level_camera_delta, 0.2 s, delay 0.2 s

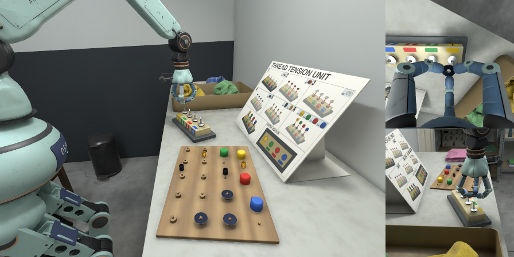R -53 256 825, -1 100 -1, 7 1 100, 21, tips 0 -21 132, 15 8 132, -15 8 132. Camera 1118, -2 43 90, 100 5 0

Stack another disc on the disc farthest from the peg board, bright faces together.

R500508508501502500485t500502500i498498499m502499499
